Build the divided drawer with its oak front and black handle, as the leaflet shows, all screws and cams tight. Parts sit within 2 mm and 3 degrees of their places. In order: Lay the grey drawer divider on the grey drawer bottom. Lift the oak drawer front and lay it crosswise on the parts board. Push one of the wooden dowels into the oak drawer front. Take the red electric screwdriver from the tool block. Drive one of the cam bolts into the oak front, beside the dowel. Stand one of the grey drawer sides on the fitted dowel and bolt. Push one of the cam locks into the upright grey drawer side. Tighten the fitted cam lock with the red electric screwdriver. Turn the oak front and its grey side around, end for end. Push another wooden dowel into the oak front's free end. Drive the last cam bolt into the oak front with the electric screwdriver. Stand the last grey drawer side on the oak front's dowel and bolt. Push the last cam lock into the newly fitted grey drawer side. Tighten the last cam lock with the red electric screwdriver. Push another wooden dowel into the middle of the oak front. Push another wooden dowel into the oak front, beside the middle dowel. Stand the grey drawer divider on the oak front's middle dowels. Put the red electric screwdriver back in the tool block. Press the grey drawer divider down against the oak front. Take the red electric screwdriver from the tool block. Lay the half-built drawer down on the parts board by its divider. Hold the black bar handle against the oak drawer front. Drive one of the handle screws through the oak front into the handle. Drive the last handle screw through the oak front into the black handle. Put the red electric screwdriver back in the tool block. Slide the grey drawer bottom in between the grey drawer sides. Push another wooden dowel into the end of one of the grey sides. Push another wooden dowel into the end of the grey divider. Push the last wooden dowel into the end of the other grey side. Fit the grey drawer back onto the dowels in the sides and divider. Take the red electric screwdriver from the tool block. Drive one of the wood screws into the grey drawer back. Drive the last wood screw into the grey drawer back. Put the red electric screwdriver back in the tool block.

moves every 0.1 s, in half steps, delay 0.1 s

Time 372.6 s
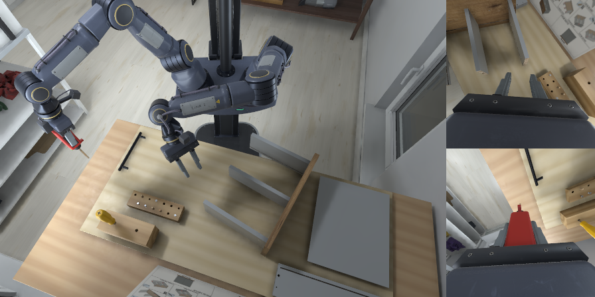C559 R368691368492599491580501440042e424611430 L474705344536580453421500439040e529653391

B502480452
B502474440
B502471434
B502471433
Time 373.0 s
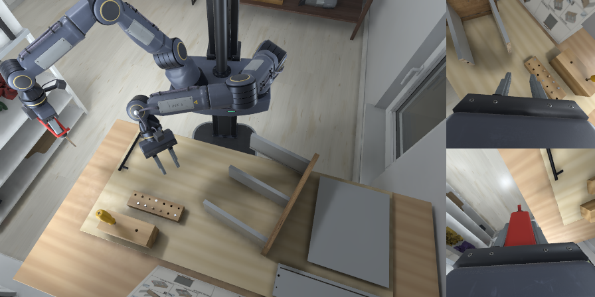C559 R347691385491599492572501431042e410612439 L450705348530580449414500450040e510653388

B502474437
B502479449
B502485463
B501492482
